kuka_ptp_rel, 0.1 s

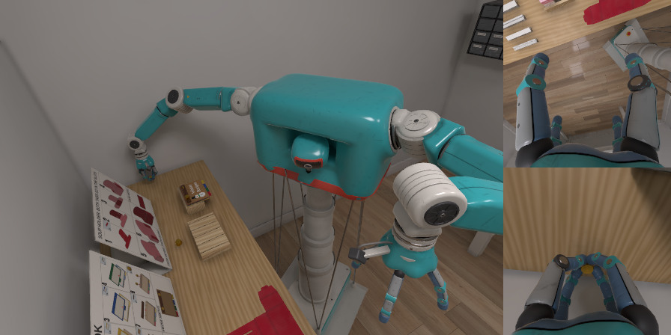R joints 19 88 -66 51 124 -54 22, 237 -776 46, -1 -1 -100, 41 -91 0, 13, tips 0 -8 123, 8 0 123, 0 18 123, -18 0 123. L joints 65 73 -39 110 -82 109 -37, 410 335 355, 0 0 -100, 0 -100 0, 126, tips 0 73 123, 73 0 123, 0 -73 123, -73 0 123. Torso joints 545. Base. Camera 766 334 851, -61 -53 -59, -59 80 -11

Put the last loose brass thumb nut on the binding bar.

R: PTP_REL {A1 -0.97, A2 2.36, A3 1.51, A4 3.14, A5 -0.34, A6 -0.51, A7 -8.16}
R: GRIP(0.0)
